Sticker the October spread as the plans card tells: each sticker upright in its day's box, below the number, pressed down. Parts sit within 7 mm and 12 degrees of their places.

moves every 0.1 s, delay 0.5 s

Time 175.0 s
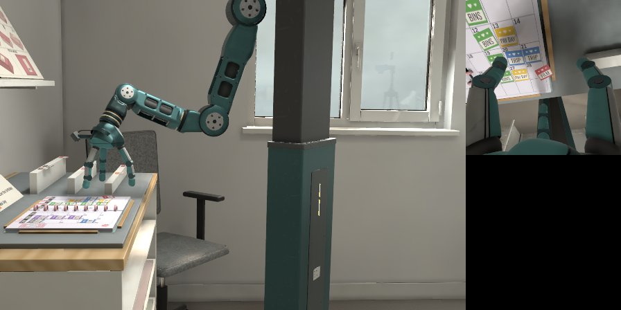C507 R413567647500600500559500581136t500420654i565537656m435537656e486526674

Rt500512500i494496500m506496500
R500500501t500512500i490494500m510494500
Rt500510500i491495500m510494500
Rt500506500i491495500m510495500
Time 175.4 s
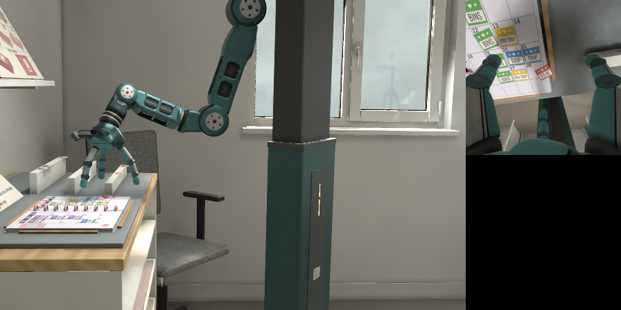C507 R413567647500600500559500581148t500416653i573542653m428542652e486526674

Rt500505500i491495500m510494500
Rt500504500i491495500m510494500
Rt500505500i491495500m510494500
Rt500507500i491495500m510494500
R501501500t500508500i490494500m510494500
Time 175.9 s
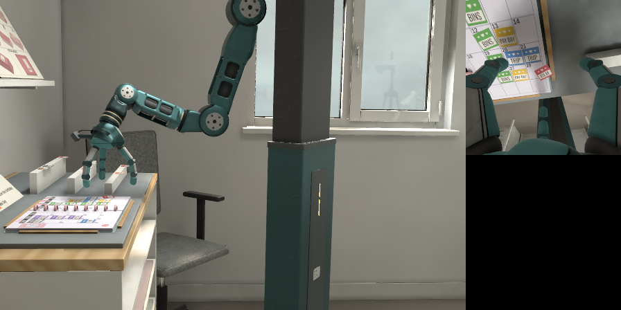C507 R413567647500600500559500581125t500430653i562536653m439535653e486526674

Rt500508499i490494499m510494498
Rt500508500i490494497m510494493
Rt500508500i490494492m510494489
Rt500509500i490494487m511494486
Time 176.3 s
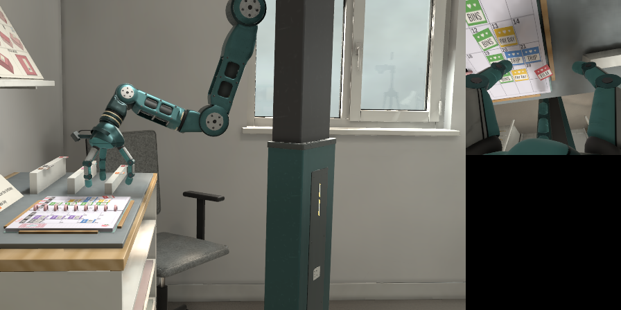C507 R413567647500600500559500581103t500436653i551529653m451528653e486526674

Rt500511495i489494487m510494490
Rt500512491i490494492m509495495
Rt500511488i491495497m508496499
R499499500t500512489i495497499m505497500
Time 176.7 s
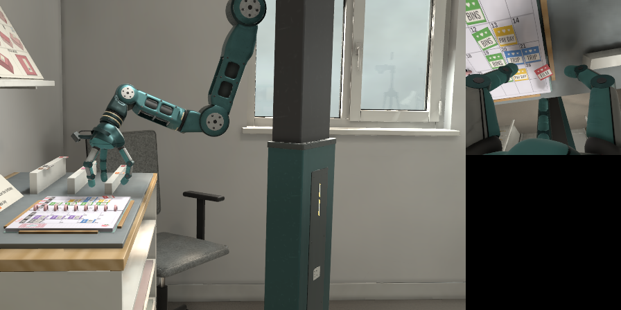C507 R413567647500600500559500581076t500446653i538522651m465520648e486526674

Rt500510493i496498500
Rt500508497
Rt500505499i498499500
Rt500505500
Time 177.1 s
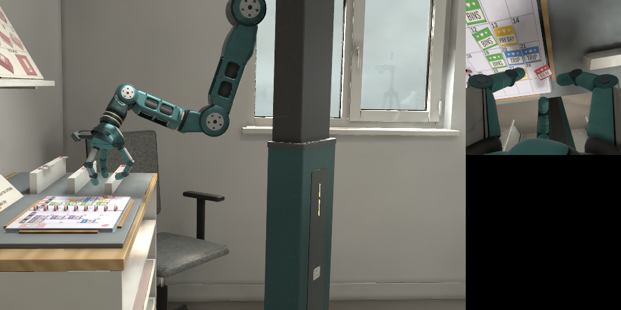C507 R413567647500600500559500581047t500461646i525514637m477513637e486526674

Rt500501500
R501503500498501499500t500498500i504502500m496502500
R502509501494501497500t500495500i506503500m495503500
R502513502490500495500m495503500
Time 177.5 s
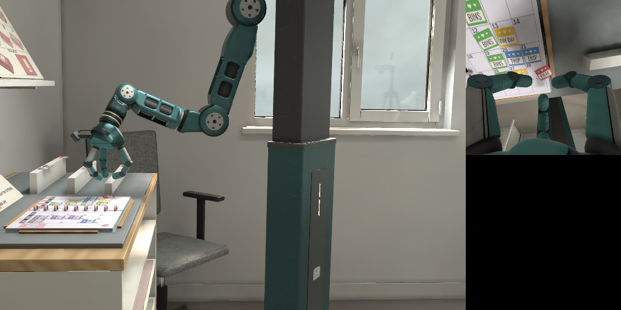C507 R413567647500600500559500581032t500473637i520512637m480511637e486526674

R502515503488500495500
R502516503490500496500
R502518502494500498500
R501516500498500499500
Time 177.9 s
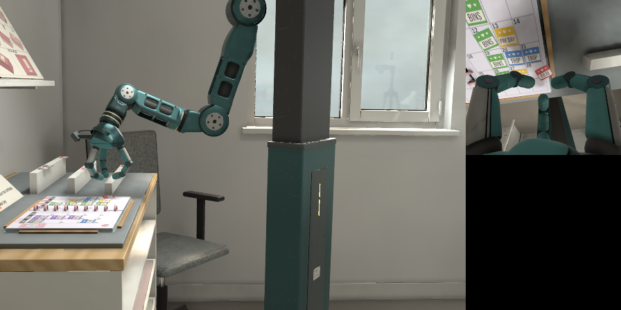C507 R413568647501600498560501580033t500474637i521512637m479512637e486526674

hold
hold
R500500500
hold
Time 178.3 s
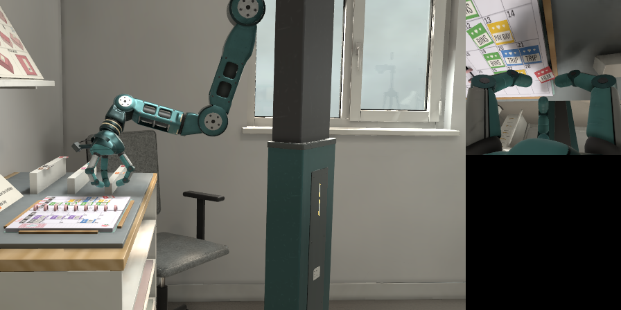C507 R414574647507598483560509580041t500471637i525514637m475514637e486526677

R500501500
R500503500500501500500
R500505500
R501505500
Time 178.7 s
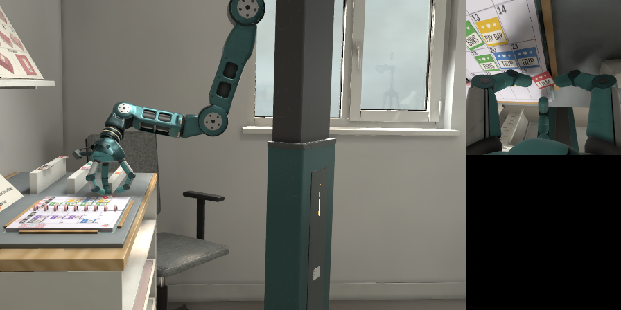C507 R414578647508598482560510579041t500471637i525515637m475515637e486526677

R500504500
hold
hold
hold
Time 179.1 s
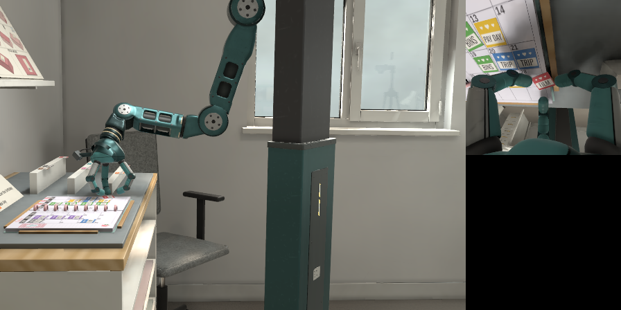C507 R414579647508598482561510579041t500471637i525515637m475515637e486526677

R501500499
R502499498
R502499497
hold
R501500498
R501499498
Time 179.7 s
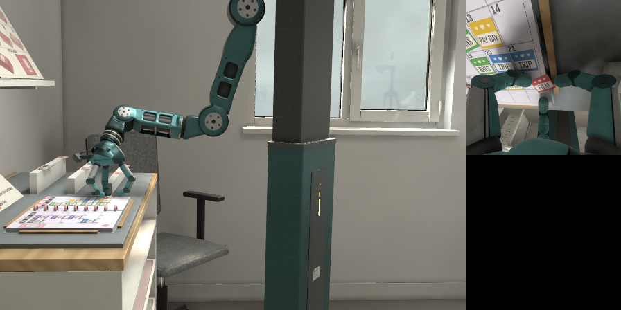C507 R414580647508598482561510579041t500471637i525514637m475515637e486526677

R501498498
R500497499
R500497499
R500497499
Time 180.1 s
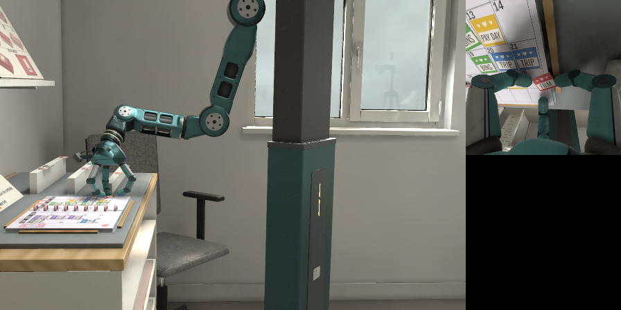C507 R415580646508598482561510579041t500471637i525514637m475515637e487526676

R500497499
R500497500
R500498500t500500499
Ri499500499
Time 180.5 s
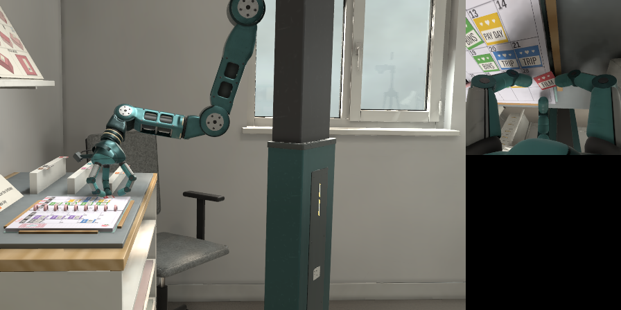C507 R415579646508598482561510579042t500471637i525515637m475515637e487526676

hold
hold
hold
hold
